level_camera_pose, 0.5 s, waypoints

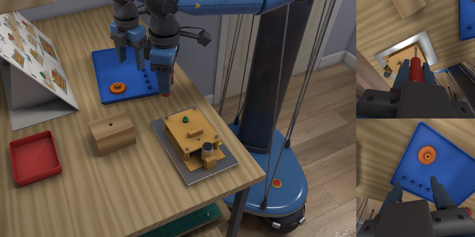R -139 614 841, 0 100 0, -84 0 55, 60. L -29 541 646, 0 100 0, 18 0 98, 27. Base. Camera 723, 0 72 70, 100 0 0
R465654460500600500416500555060 L493635411500600500518500598027 B500500500

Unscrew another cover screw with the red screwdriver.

R465654460499600500416499555060 L493636411500600499419500559000
